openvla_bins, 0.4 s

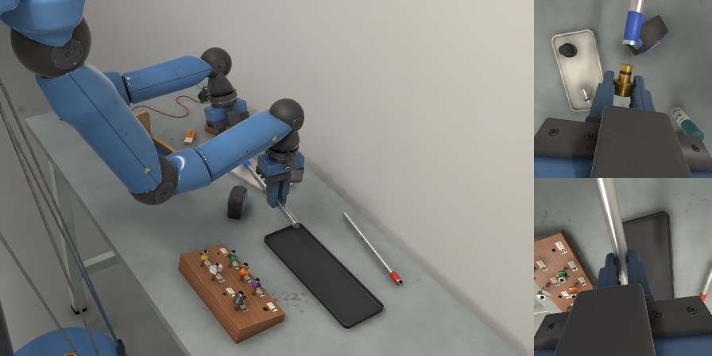R 22 48 1591, -8 79 61, 87 -24 43, 15. L -80 -68 1731, 18 90 40, -87 33 -36, 24. Base. Camera 1945, 6 -79 -61

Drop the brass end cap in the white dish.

130 129 126 128 127 127 1 141 121 142 142 106 119 1 128 128 128
